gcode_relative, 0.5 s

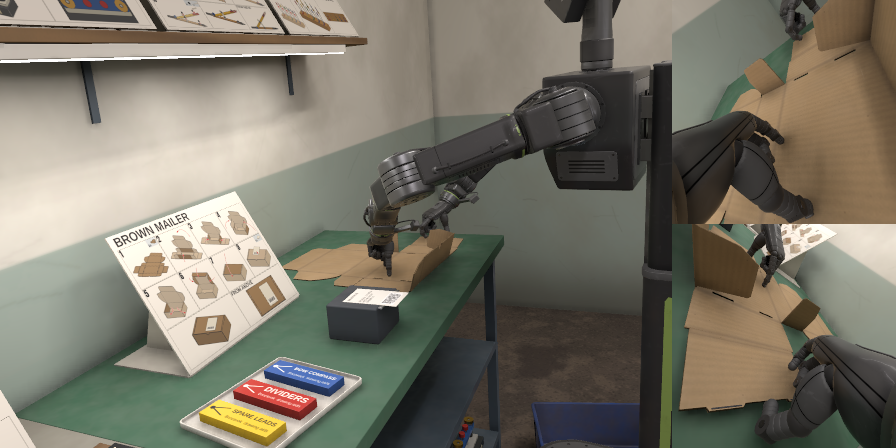R 551 -242 7, 6 16 -99, 56 81 17, 28, tips 19 13 90, 13 70 92, 5 37 63, -8 34 56, -18 33 50. L 551 59 13, 1 -1 -100, -60 80 -1, 48, tips 11 2 104, 13 -80 105, 5 -36 62, -8 -34 56, -18 -33 50. Base. Camera -209 1387 517, 55 -80 -24, -83 -54 -9

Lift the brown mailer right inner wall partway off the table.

T1 G91 G1 X-2.1 Y23.8 Z20.0 A0.0 B0.0 C0.0 S23.8
T1 M100 (thumb) -5.0 -2.8 0.8
T2 G91 G1 X0.0 Y-0.4 Z0.1 A0.0 B0.0 C0.0 S33.6
T2 M100 (index) -1.4 -2.5 -1.3
M100 (base) 0.0 -0.3 -0.1
